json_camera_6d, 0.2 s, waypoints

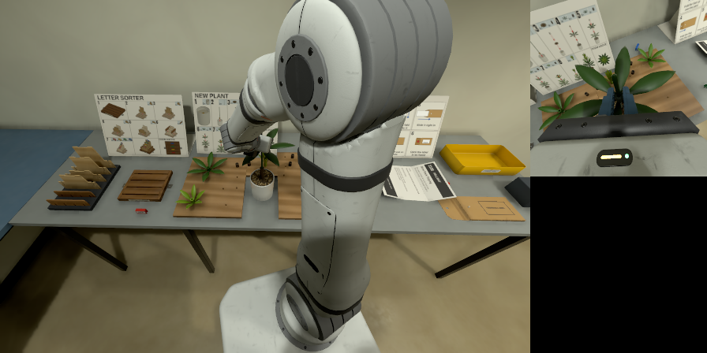R -12 -113 723, 26 -7 96, 93 27 -23, 15. Base. Camera 739, 0 -66 -75
{"arm": {"position": [-0.012, -0.113, 0.723], "rotation": [0.245, -0.960, -0.135, 0.934, 0.271, -0.232], "gripper": 0.015}, "base": [0.000, 0.000, 0.000]}

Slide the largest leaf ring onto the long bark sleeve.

{"arm": {"position": [-0.013, -0.064, 0.777], "rotation": [0.250, -0.958, -0.139, 0.932, 0.277, -0.235], "gripper": 0.000}, "base": [0.001, 0.000, 0.000]}
